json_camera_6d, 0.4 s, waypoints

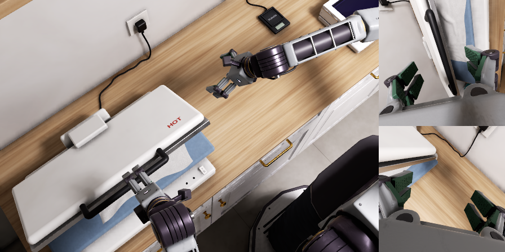R 93 -157 1282, -56 8 82, 38 -86 34, 111. L -119 160 1041, -37 -19 91, 49 80 36, 95. Camera 1377, -4 -38 -93
{"right": {"position": [0.093, -0.157, 1.282], "rotation": [-0.735, -0.501, -0.457, 0.378, -0.862, 0.338], "gripper": 0.111}, "left": {"position": [-0.119, 0.160, 1.041], "rotation": [0.793, -0.575, 0.201, 0.487, 0.796, 0.359], "gripper": 0.095}}

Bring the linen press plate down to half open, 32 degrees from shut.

{"right": {"position": [0.093, -0.157, 1.282], "rotation": [-0.735, -0.501, -0.457, 0.378, -0.862, 0.337], "gripper": 0.111}, "left": {"position": [-0.111, 0.163, 1.014], "rotation": [0.793, -0.576, 0.200, 0.488, 0.797, 0.357], "gripper": 0.112}}
